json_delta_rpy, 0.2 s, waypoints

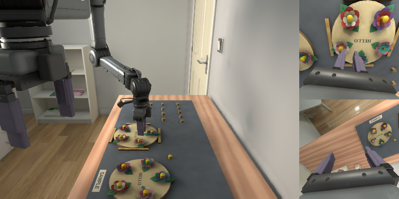R 326 -430 374, 0 0 -100, 0 100 0, 94. L 308 78 68, 0 0 -100, -9 100 0, 25. Base. Camera 580 -662 530, -28 89 -37, 96 29 -1

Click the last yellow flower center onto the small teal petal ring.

{"right": {"position": {"x": -0.2, "y": 0.2, "z": -0.2}, "rotation": {"roll": 0.1, "pitch": 0.0, "yaw": 0.0}}, "left": {"position": {"x": 45.4, "y": -25.7, "z": 0.0}, "rotation": {"roll": 0.0, "pitch": -0.1, "yaw": 0.0}}, "base": {"forward": -0.1, "left": 0.1, "turn_left": 0.0}}
